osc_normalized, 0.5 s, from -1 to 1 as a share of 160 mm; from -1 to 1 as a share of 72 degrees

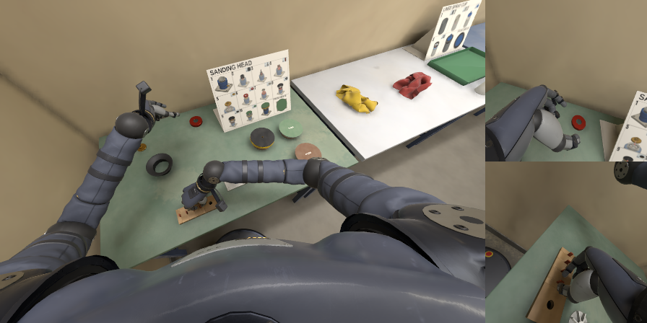R 297 140 41, 0 0 -100, -27 96 0, 5, tips 15 33 125, 16 61 126, 6 43 74, -10 41 66, -22 39 60. L 628 201 241, 53 -53 -66, -71 -71 0, 40, tips 15 -9 124, 15 -84 125, 6 -43 74, -10 -40 66, -21 -39 60. Base. Camera 115 -9 690, 48 -7 -87, -14 -99 0

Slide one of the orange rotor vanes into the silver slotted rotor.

[0.001, 0.002, -0.040, 0.000, 0.000, 0.000, 1.00, 0.000, 0.031, 0.000, 0.001, -0.031, 0.000, 0.000, 0.000, 0.000, 0.000, 0.000, 0.000, 0.000, 0.000, 0.000, 0.000, 0.000, 0.000, 0.000, 0.000, 0.000, 0.18, 0.000, 0.000, 0.000, 0.000, 0.000, 0.000, 0.000, 0.000, 0.000, 0.000, 0.000, 0.000, 0.000, 0.000, 0.000, 0.000, 0.000, 0.000]
